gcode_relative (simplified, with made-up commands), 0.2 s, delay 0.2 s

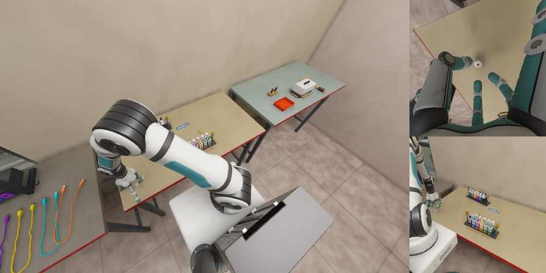R 425 369 56, 0 0 -100, 29 -96 0, 43, tips 0 -29 147, 112 -37 129, 18 24 146, -17 24 146, -113 -36 129. Base. Camera 3 151 861, 49 -31 -82, -53 -85 0

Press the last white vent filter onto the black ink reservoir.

G91 G1 X-0.1 Y-0.6 Z-13.4 A0.0 B0.0 C0.0 S28.4
M100 (thumb) 0.0 4.0 0.0
M100 (middle) -1.9 -2.6 0.1
M100 (ring) 2.2 -2.6 0.1
